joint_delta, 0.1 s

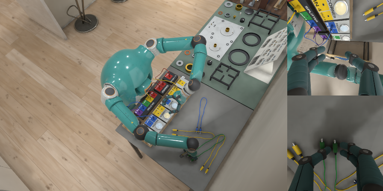R joints 97 37 -65 46 82 -91 -135, 653 -184 14, 0 -1 -100, -96 27 0, 22, tips 0 -19 145, 12 20 146, -12 20 146. L joints 119 55 -88 99 -27 56 36, 394 -62 198, -37 -67 -64, 93 -33 -19, 50, tips 0 34 145, 12 -33 147, -12 -33 146. Torso joints 442. Base. Camera 778 -516 1475, -39 30 -87, 77 62 -13

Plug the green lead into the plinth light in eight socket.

R491495499496495510498495t500501500i500499500m500499500 Lt500500500i500500500m500500500
